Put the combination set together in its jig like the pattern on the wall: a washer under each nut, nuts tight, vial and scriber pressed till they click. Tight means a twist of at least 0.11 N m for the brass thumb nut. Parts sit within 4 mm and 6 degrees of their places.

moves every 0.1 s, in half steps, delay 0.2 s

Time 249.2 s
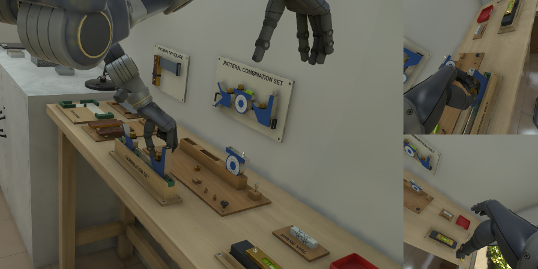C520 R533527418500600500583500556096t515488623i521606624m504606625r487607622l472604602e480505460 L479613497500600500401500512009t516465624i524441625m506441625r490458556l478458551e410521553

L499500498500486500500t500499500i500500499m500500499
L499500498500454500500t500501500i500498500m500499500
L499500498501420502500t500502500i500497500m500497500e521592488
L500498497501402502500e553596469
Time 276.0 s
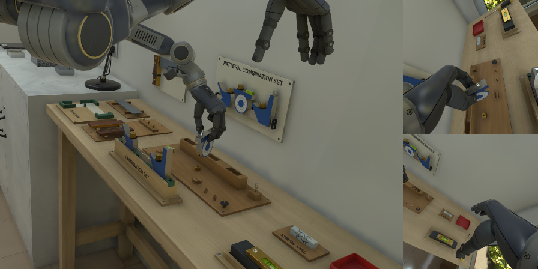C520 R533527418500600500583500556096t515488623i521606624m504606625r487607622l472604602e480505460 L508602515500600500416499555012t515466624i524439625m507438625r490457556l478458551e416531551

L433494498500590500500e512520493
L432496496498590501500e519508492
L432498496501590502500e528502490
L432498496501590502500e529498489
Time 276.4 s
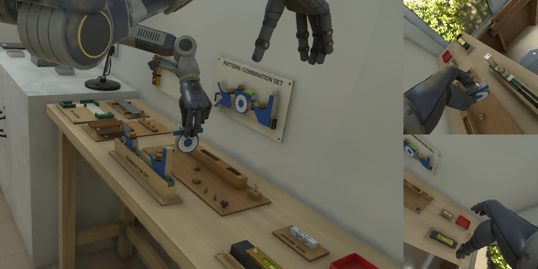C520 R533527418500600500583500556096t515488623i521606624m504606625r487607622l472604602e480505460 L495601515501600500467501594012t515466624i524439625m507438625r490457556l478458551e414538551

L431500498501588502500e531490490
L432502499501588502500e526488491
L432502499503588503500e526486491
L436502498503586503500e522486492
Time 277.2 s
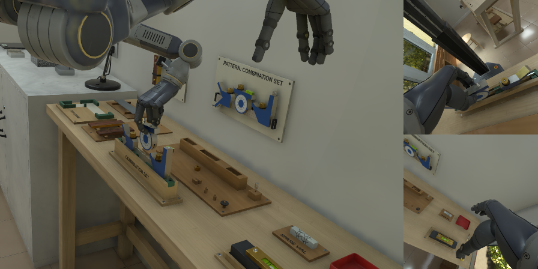C520 R533527418500600500583500556096t515488623i521606624m504606625r487607622l472604602e480505460 L468602515501600499579499562012t515466624i524439625m507438625r490457556l478458551e421535549

L496502498
L499498498500500500500
hold
hold
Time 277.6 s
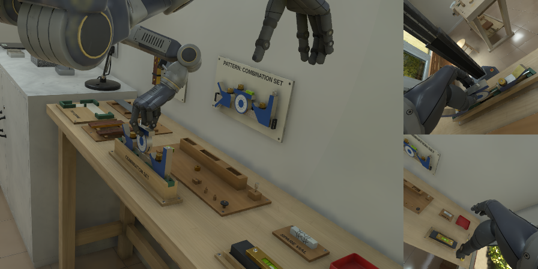C520 R533527418500600500583500556096t515488623i521606624m504606625r487607622l472604602e480505460 L467604515500600500582500557012t515466624i524439625m507438625r490457556l478458551e421535548

L499498498501500502500
L500502500505498503500
L502504499508498506500
L500506497505498506500
L500508497504498505500
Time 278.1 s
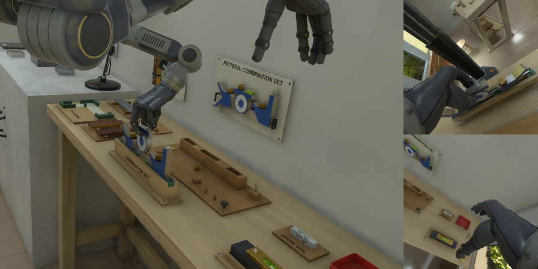C520 R533527418500600500583500556096t515488623i521606624m504606625r487607622l472604602e480505460 L467604515499600501582500557012t515466624i524439625m507438625r490457556l478458551e422536548

L499508498
L499508498503500500500
L497508497
L497510497
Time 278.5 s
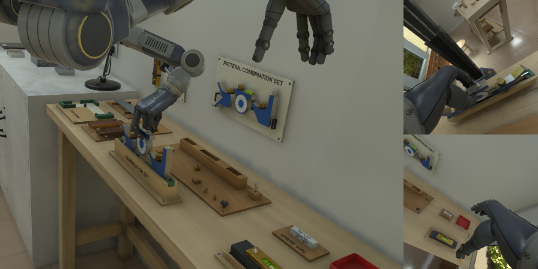C520 R533527418500600500583500556096t515488623i521606624m504606625r487607622l472604602e480505460 L467607515495600504581502558012t515466624i524439625m507438625r490457556l478458551e424536547

L499510498
L499508498
L499508498
L499508498
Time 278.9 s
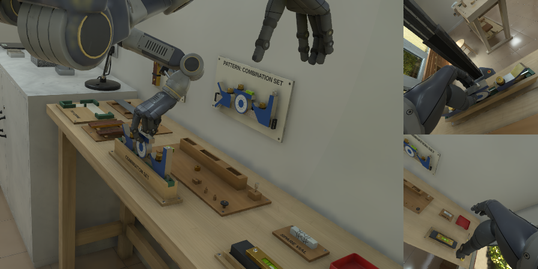C520 R533527418500600500583500556096t515488623i521606624m504606625r487607622l472604602e480505460 L467609515495600505581501558012t515466624i524439625m507438625r490457556l478458551e425538546

L497508500e507500496
L496508498e507500496
L497504497500500500500
hold
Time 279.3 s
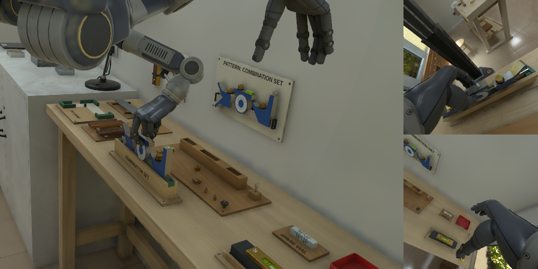C520 R533527418500600500583500556096t515488623i521606624m504606625r487607622l472604602e480505460 L467612515495600505581501558012t515466624i524439625m507438625r490457556l478458551e425539546

L499498498
hold
L499500498t503480493i498511496m499509497
L499498498t501491497i499505498m499504498
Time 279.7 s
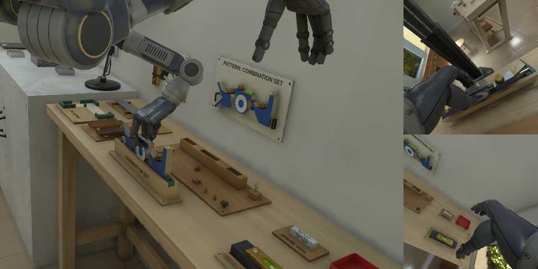C520 R533527418500600500583500556096t515488623i521606624m504606625r487607622l472604602e480505460 L467612515495600505581501558012t515466624i524439625m507438625r490457556l478458551e425539546

Lt500501500i500499500m500499500
Lt500502500i500498500m500498500
L499496498t500503500i500497500m501497500
Lt500503500i500497500m500496500
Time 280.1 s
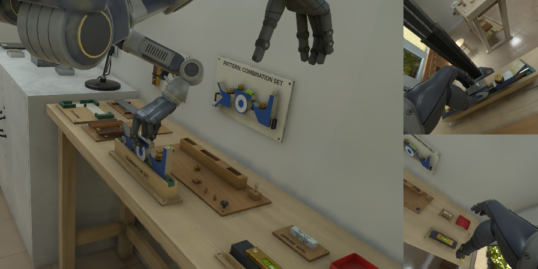C520 R533527418500600500583500556096t515488623i521606624m504606625r487607622l472604602e480505460 L467612515495600505581501558014t515467624i524438625m506437625r490457556l478458551e425539546

L499496498t500506500i500494500m500495500r500501502l500501502
L497484497t500506500r500502506l500501503
L497470497i500497500r500501504l501503504
L497462500r500503504l501501505
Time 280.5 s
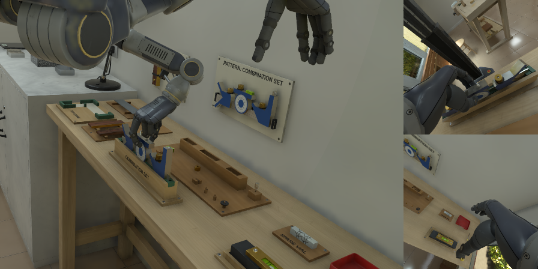C520 R533527418500600500583500556096t515488623i521606624m504606625r487607622l472604602e480505460 L467612515495600505581501558023t515471624i524433625m507433625r490457556l478459552e425539546

L497462500t500501501r500502504
L499474498l500500503e506486501
L499488498r500500502e503490500
Lr500500502l500500501e506498498
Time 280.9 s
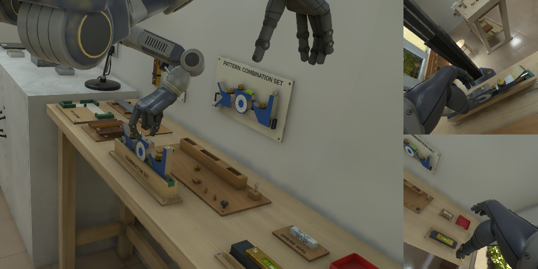C520 R533527418500600500583500556096t515488623i521606624m504606625r487607622l472604602e480505460 L467605515495600505581501558030t515476624i524430625m507431625r490460562l479461557e424536547

Ll500500501
Lr500499501
Lr500499501
Li500499500
Lt500506501i499493502m499505497
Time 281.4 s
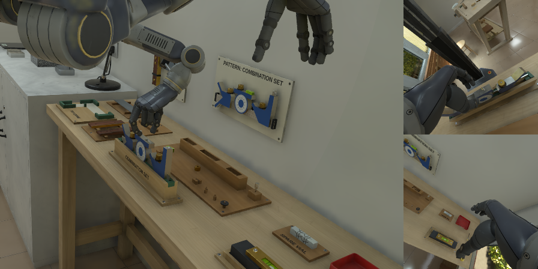C520 R533527418500600500583500556096t515488623i521606624m504606625r487607622l472604602e480505460 L467604515495600505581501558030t515476625i524430625m507431625r490460566l478461559e424534547

Lt500517501i497480502m498518483
Lt500528500i496471500m499523467
Lt501529497i495473496m501518459
Lt500520497i494484496
Lm501501484
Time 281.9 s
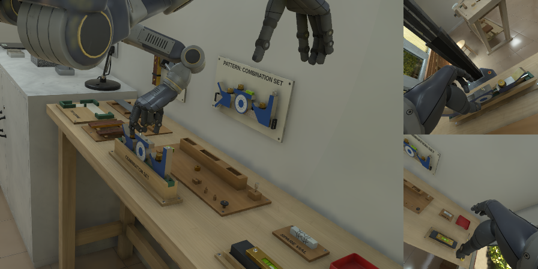C520 R533527418500600500583500556096t515488623i521606624m504606625r487607622l472604602e480505460 L467604515495600505581501558048t515492626i521410628m505449606r490460566l478461559e424535547

Lm500500493
hold
L502500496500496500500t501495501i500506501
L515500487500486500500t500486501i500512501
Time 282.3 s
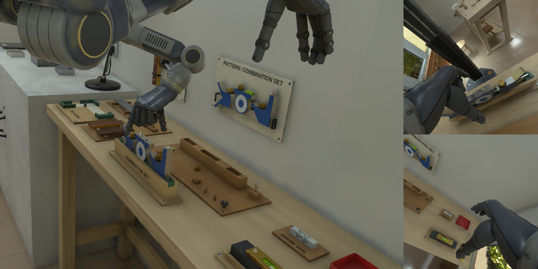C520 R533527418500600500583500556096t515488623i521606624m504606625r487607622l472604602e480505460 L467604515495600505581501558071t515512623i515395624m506456576r490460566l478461559e424535547

L533498478499470498500t500485500i500512501
L553498464500452497500t500488495i500508498e518512488
L562500459502436496500t500490490i500510489e515510490
L553500464502424496500t501489484i501512482e485512504
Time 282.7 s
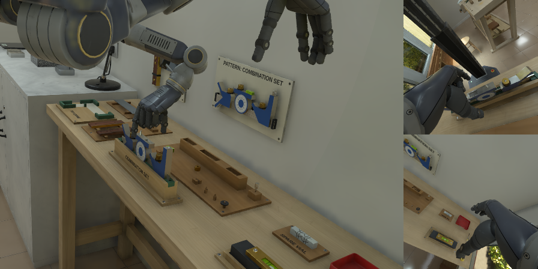C520 R533527418500600500583500556096t515488623i521606624m504606625r487607622l472604602e480505460 L471604513494600504574502567053t515499624i515407626m506457574r490460566l478461559e426536546

L544498471501414494500t501490487i501510485e466516515
L550498466499410493500t501488492i501509492e462516516
L562498459499408493500t499497499i499500500e475510510
L567498455501408494500t500494498i501505498m500500498r500500498l501500499e487504506
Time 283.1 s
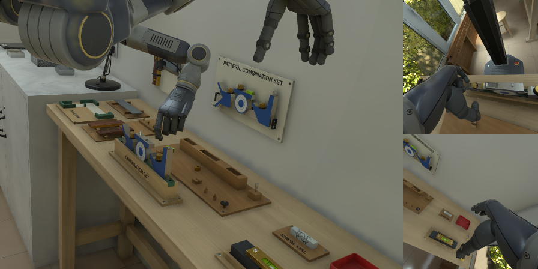C520 R533527418500600500583500556096t515488623i521606624m504606625r487607622l472604602e480505460 L483604505495600502528499596031t516485609i516422609m506457574r490460566l478461559e424539546

L568498454501410494500t501498500i501505500m500499500r499500500l501500500e491496505
L564498455501414494500t501498499m500500501e508478501
L559498459501420494500t500499500m500500501r500500501e527450495
L546498467499430496500t500499500e532440492
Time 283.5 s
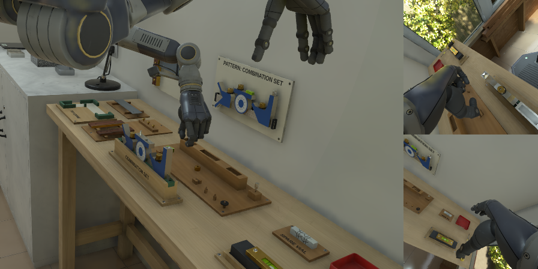C520 R533527418500600500583500556096t515488623i521606624m504606625r487607622l472604602e480505460 L498604496498600501461498592021t516478606i517428607m506456573r490460565l479461559e421539548

L534500475500442497500t500499499i500503499e535438486
L526500478502448499500t500494498i501508497m500500497r500500498l500500498e543440477
L526502478500448500500t500499500i500499500m500501500r499500500l500500501e541468477
Re498496501 L528508477499446498500m500500501r500500501l500500501e532510479
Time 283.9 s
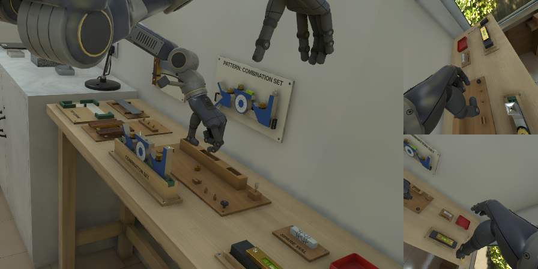C520 R533527418500600500583500556096t515488623i521606624m504606625r487607622l472604602e480505460 L509604490499600500420499560018t517477606i517431608m506456574r490460566l479461559e427527546

L529514479499444498500i499496501r500500501l500500501e526550478
Re502508499 L531520477500440497500e527582473
L536544478502428499500e542596450
L539570475500416500500e558590423
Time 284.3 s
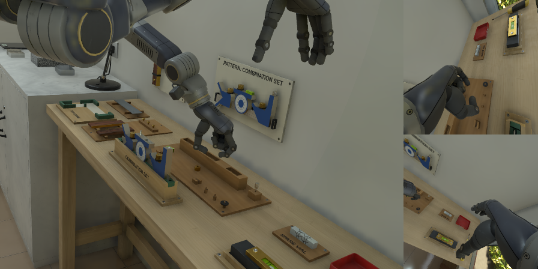C520 R533527418500600500583500556096t515488623i521606624m504606625r487607622l472604602e480505460 L515606485499600500403499525016t517475606i517431607m506457574r490460566l479461560e435527541

L535574476502412499500e560572409
L524570482502422499500e551558411
L512552490502446499500
L502532496502472499500
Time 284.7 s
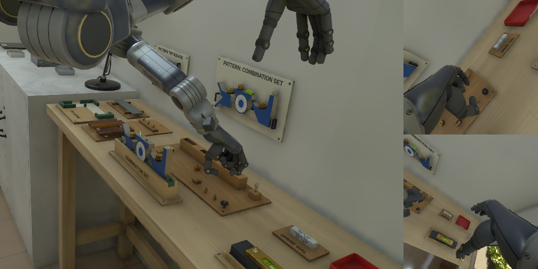C520 R533527418500600500583500556096t515488623i521606624m504606625r487607622l472604602e480505460 L523618480499600499406499467017t517475606i517431607m506456574r490460566l478461560e445546527

L498514501502488499500
hold
hold
hold
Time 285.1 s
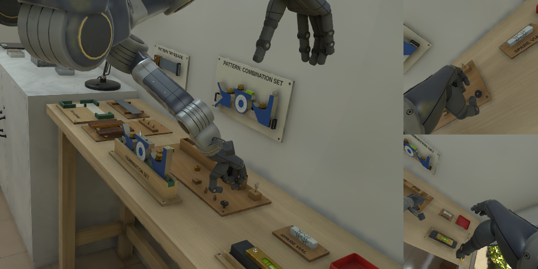C520 R533527418500600500583500556096t515488623i521606624m504606625r487607622l472604602e480506460 L525627479500600500418500443017t517475606i517431607m506456574r490460566l478461560e450551517

L497508500
L497520500
L497530500
L497532500500502500500
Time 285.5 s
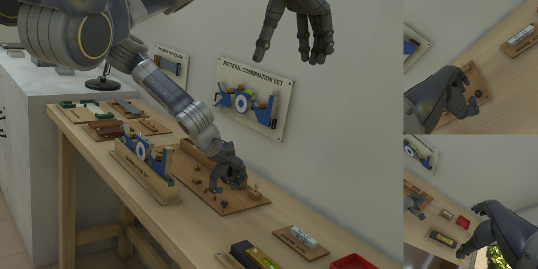C520 R533527418500600500583500556096t515488623i521606624m504606625r487607622l472604602e480505460 L525627479500600500418500443017t517475606i517431607m506456574r490460566l478461560e450552517

L496530501
L497522500
L497512500e503500495
hold
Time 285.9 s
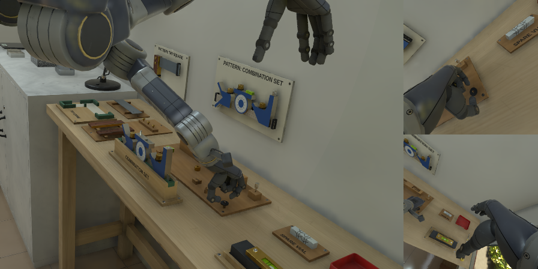C520 R533527418500600500583500556096t515488623i521606624m504606625r487607622l472604602e480506460 L525634479500600500417500444017t517475606i517431607m506456574r490460566l478461560e449555515

L498498501
hold
hold
hold
Lt501495500i501505500
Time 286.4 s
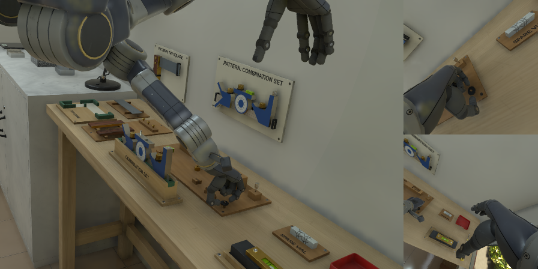C520 R533527418500600500583500556096t515488623i521606624m504606625r487607622l472604602e480506460 L525636479500600500417500444017t517475606i517431607m506456574r490460566l478461560e449555515

hold
Li501505500
Li500505500
Lt500499500
Lt500498500
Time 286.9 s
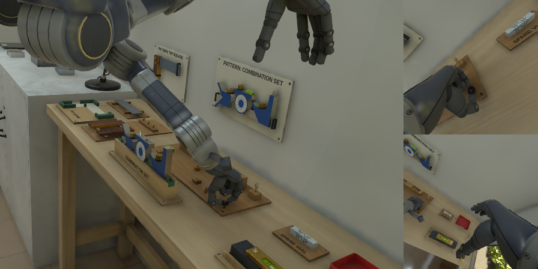C520 R533527418500600500583500556096t515488623i521606624m504606625r487607622l472604602e480506460 L525636479500600500417500444009t518471606i518436607m506456574r490460566l478461560e449555515

Lt499501499
Lt500498498i501503498m500500497r500500497l501500498
L497492500l501500497
L499478498t501497499i501504498m500500497r500500497
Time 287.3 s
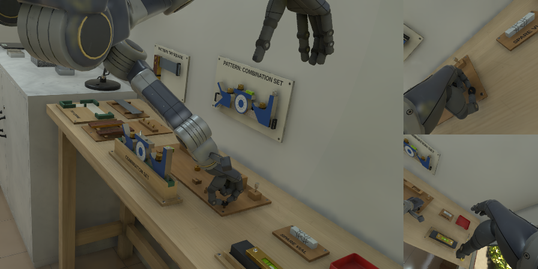C520 R533527418500600500583500556096t515488623i521606624m504606625r487607622l472604602e480506460 L525636479500600500417500444008t517470606i518438608m506456574r490460566l478461560e449555515

L496460501m500500497r500500497l501500497
L489444506t500498499m500500497r500500497
L482426512m500500497r500500497l500500498e494466534
L474410516m500500497r500499497l500499498e490456542
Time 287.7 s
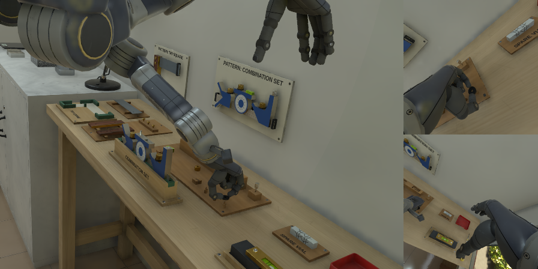C520 R533527418500600500583500556096t515488623i521606624m504606625r487607622l472604602e480506460 L525630479500600500417500444007t518470606i518438607m506456570r490460562l479461556e449554516

L465404524e479452553
L451412532498500501500m500500497l500499498e471460555
L436430545e454466564
L422456554i500505499m500499498r500499499l500499499e438480567
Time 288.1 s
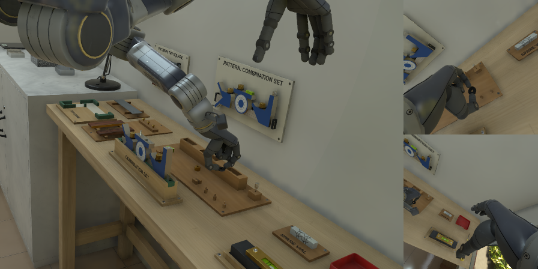C520 R533527418500600500583500556096t515488623i521606624m504606625r487607622l472604602e480505460 L519611484500600500417500444007t518469606i518438607m506456567r490459559l479460553e446545526

L412478560e424486568
L409492562e416492562
L409500562e408492558
L409500560e403494549
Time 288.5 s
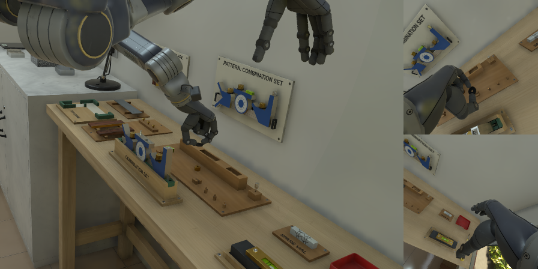C520 R533527418500600500583500556096t515488623i521606624m504606625r487607622l472604602e480505460 L502602496500600500417500444008t518469606i518438608m506455564r490458558l478459552e433540540

L411500558e398488543
L412500560e392480535
L412500560e385476528
L415498557e386472516
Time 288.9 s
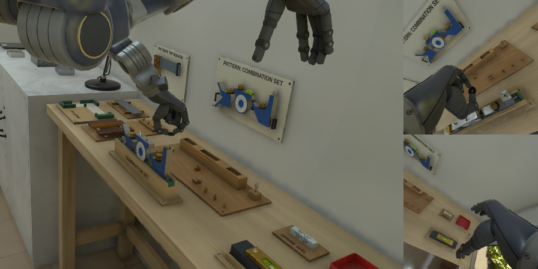C520 R533527418500600500583500556096t515488623i521606624m504606625r487607622l472604602e480505460 L482603509500600500417500444008t518469606i518438609m506455564r490458558l478459552e412538552

L429500546
L450500534
L471500519
L489498506
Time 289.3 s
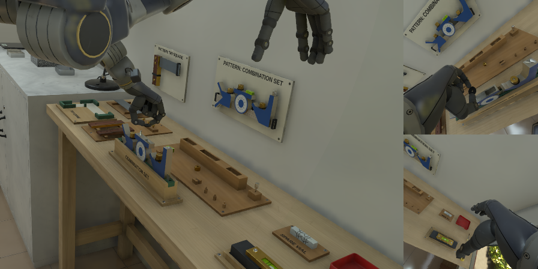C520 R532527418500600500583500556096t515488623i521606624m504606625r487607622l472604602e480505460 L466603521500600499417500444008t518469606i518438609m506455564r490458558l478459552e387533556

hold
Lt498498498i501505497r499499499
hold
L497502497
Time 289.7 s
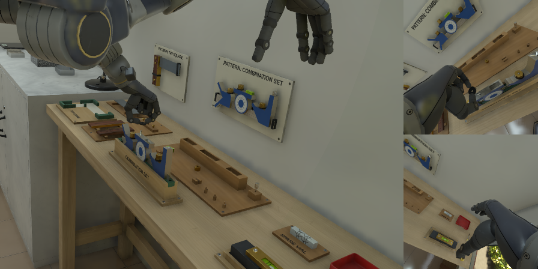C520 R533527418500600500583500556096t515488623i521606624m504606625r487607622l472604602e480505460 L463603522500600499417499444008t518469606i518438609m506455564r490458558l478459552e381531556

L496506495
L496508495
L497510497
L499510496
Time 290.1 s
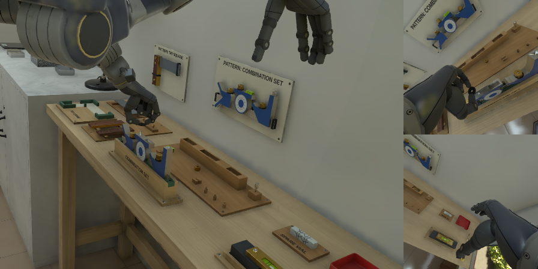C520 R532527418500600500583500556096t515488623i521606624m504606625r487607622l472604602e480505460 L463604522500600499417499444008t517469606i518438608m506455564r490458557l478459552e381532556

L498510494
L499510496
L499510498
L499510498e506500501
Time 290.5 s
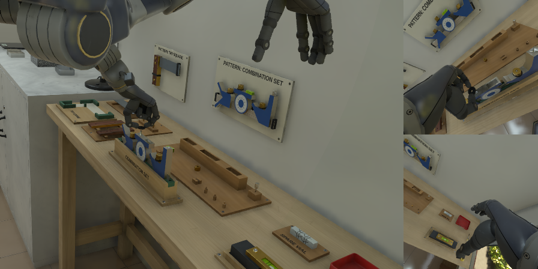C520 R533527418500600500583500556096t515488623i521606624m504606625r487607622l472604602e480505460 L463606522500600499417499444008t517469606i518438608m506455564r490458557l478459552e381534555

L497510497
L499510496
L500510497t501497499i501505498
L499510498
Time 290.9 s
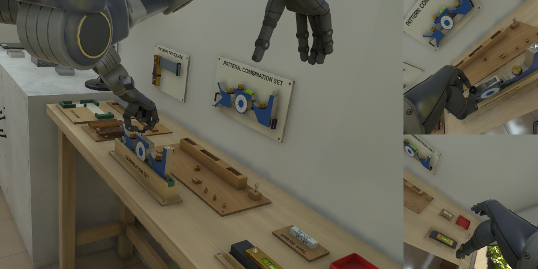C520 R533527418500600500583500556096t515488623i521606624m504606625r487607622l472604602e480506460 L463609522500600499417499444007t517469606i518439608m506455564r490458557l478459552e382535555

L499508498
hold
hold
hold
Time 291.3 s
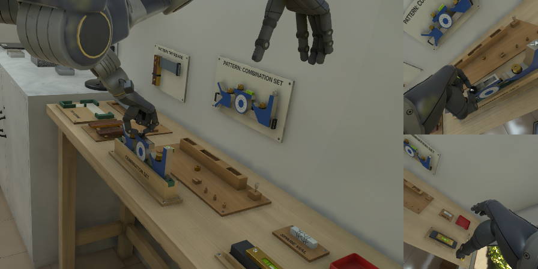C520 R533527418500600500583500556096t515488623i521606624m504606625r487607622l472604602e480506460 L463611522500600499417499444007t517469607i518439608m506455564r490458557l478459552e382537555

Lt500498499i500503499
L500496497t500499500i500501500
Lt500501500i500499500
L497494497t500503501i500497500
L497484497t500505500i500496500
L499472498t500506501i499493500m500501504r500500502l500501502
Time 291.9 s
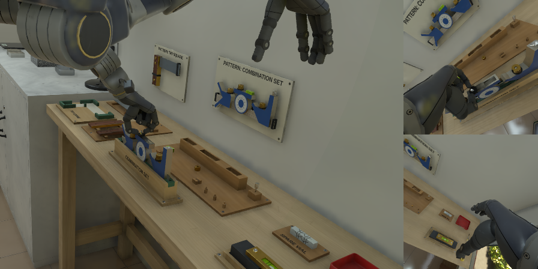C520 R533527418500600500583500556096t515488623i521606624m504606625r487607622l472604602e480506460 L463610522500600499417499444007t517469607i518439608m506455564r490458557l478459552e382536555

L499466498t500504500m500501507r500500504l501502503
L500470497t500502499m500501507r500501504l501502503
L500482497m500500505l501502503
Lm500500503r500500502l500501503
